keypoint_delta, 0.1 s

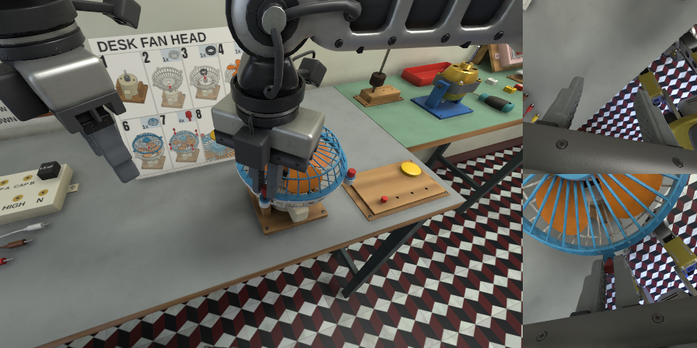R 6 246 206, 0 100 0, 90 0 -45, 11. L -178 185 201, 0 100 0, 75 0 -66, 58. Base. Head 2 47. Camera 413, 0 73 68, 100 0 0

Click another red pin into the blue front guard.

R499506500510500495490500505 L500500500500500500500500500 B500500500 E499500
